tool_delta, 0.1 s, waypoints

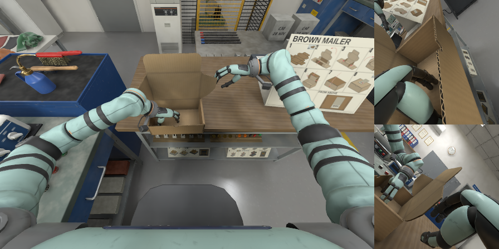R 138 351 424, -58 81 3, -81 -58 3, 28, tips 12 19 105, 18 60 105, 4 60 106. L -83 479 306, 0 100 0, -91 0 -42, 70, tips 12 2 104, 18 -81 106, 3 -81 104. Base. Head 0 50. Camera 1353, 0 85 53, 100 0 0

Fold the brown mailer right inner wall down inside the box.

R549517512501500500501t500500500i500500500m500500500 L500501508498501500501t500500500i500500501m500499501 B500501500 E501499
